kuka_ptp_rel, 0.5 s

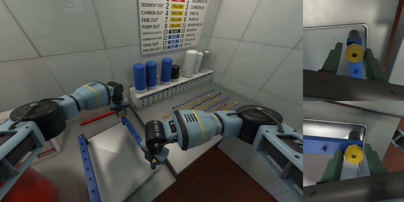R joints 101 16 -99 111 -105 82 131, 369 -10 102, 0 1 -100, -57 -82 -1, 40. L joints 104 18 -97 48 90 -78 -130, 648 202 102, 0 0 -100, 33 -94 0, 41. Torso joints 442. Base. Head 0 40. Camera 179 0 615, 77 0 -64, 0 -100 0

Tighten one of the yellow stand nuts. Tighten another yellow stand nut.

R: PTP_REL {A1 3.19, A2 -0.67, A3 -3.70, A4 0.16, A5 1.56, A6 -3.57, A7 -57.06}
L: PTP_REL {A1 -0.45, A2 -0.39, A3 0.41, A4 -1.01, A5 -0.08, A6 -0.25, A7 57.53}
SET_torso({t1 0.9})
